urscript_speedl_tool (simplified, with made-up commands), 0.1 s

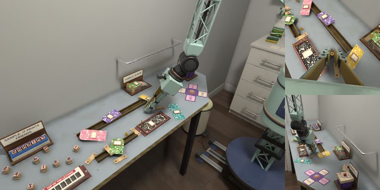R 41 697 833, -54 84 0, 0 0 100, 15. Camera 726, 1 59 81, 100 -1 0

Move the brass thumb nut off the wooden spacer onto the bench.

speedl(in_tool([0.000, 0.000, 0.000, 0.00, 0.00, 0.00]), a=5)
rq_move(212)
